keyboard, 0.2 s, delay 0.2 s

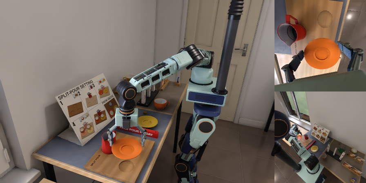R -41 618 748, 0 100 3, 100 0 -1, 130. Base. Camera 734, 0 42 91, 100 -1 0

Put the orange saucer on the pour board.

> f17 s3 x20
